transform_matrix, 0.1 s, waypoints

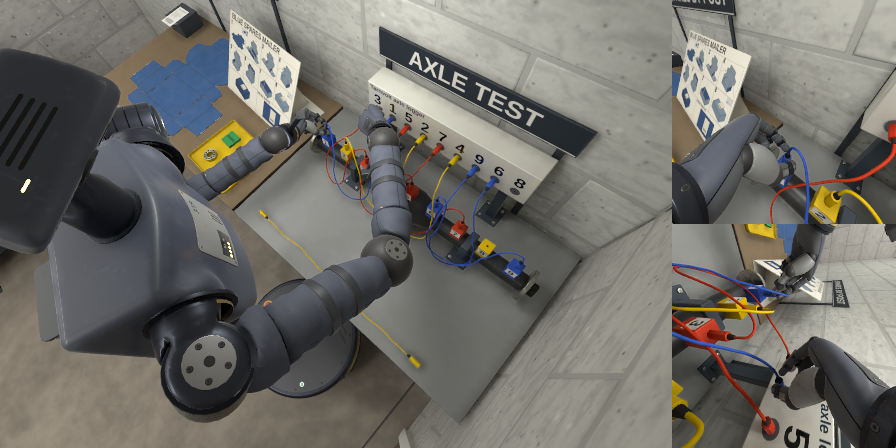R 599 239 226, 68 28 -68, -38 93 0, 6, tips 17 32 125, 16 62 125, 7 45 63, -10 43 56, -22 42 51. L 467 375 169, 65 -16 -74, -28 -96 -4, 7, tips 16 -32 124, 17 -62 125, 7 -45 62, -10 -43 56, -22 -42 51. Base. Camera 270 -334 1027, 7 42 -91, 88 -46 -14
right matrix: -0.630 -0.375 0.680 0.599 -0.254 0.927 0.276 0.239 -0.734 0.001 -0.679 0.226; gripper: 0.006; thumb: 0.017 0.032 0.125; index: 0.016 0.062 0.125; middle: 0.007 0.045 0.063; ring: -0.010 0.043 0.056; little: -0.022 0.042 0.051
left matrix: 0.706 -0.279 0.651 0.467 -0.230 -0.960 -0.161 0.375 0.670 -0.036 -0.742 0.169; gripper: 0.007; thumb: 0.016 -0.032 0.124; index: 0.017 -0.062 0.125; middle: 0.007 -0.045 0.062; ring: -0.010 -0.043 0.056; little: -0.022 -0.042 0.051
base: 0.000 0.000 0.000

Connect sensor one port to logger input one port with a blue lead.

right matrix: -0.627 -0.376 0.682 0.597 -0.254 0.927 0.277 0.239 -0.736 0.000 -0.677 0.226; gripper: 0.008; thumb: 0.017 0.031 0.125; middle: 0.007 0.044 0.066; ring: -0.010 0.041 0.058; little: -0.022 0.041 0.053
left matrix: 0.704 -0.279 0.654 0.468 -0.235 -0.959 -0.156 0.375 0.671 -0.044 -0.741 0.171; thumb: 0.016 -0.031 0.124; index: 0.016 -0.062 0.125; middle: 0.007 -0.043 0.071; ring: -0.010 -0.041 0.061; little: -0.021 -0.040 0.056
